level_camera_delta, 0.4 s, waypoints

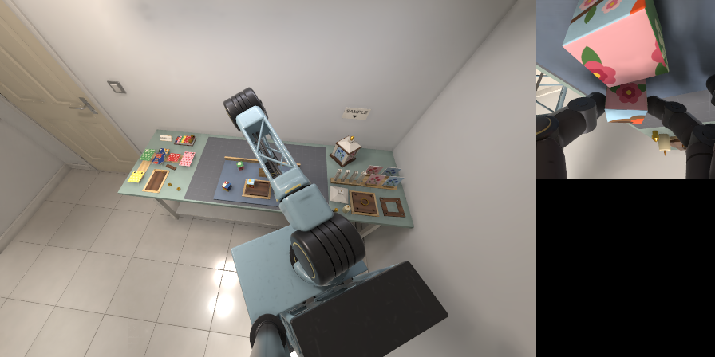R 126 1099 589, 46 82 -34, 60 -1 80, 39, tips 0 -32 176, 30 95 176, 0 31 178, -30 106 172. Base. Head -22 57. Camera 1153, 0 84 54, 100 0 0

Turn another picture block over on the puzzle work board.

R500502500499500501501t500499500i500500500m500501500r500501500 B500500500 E501500
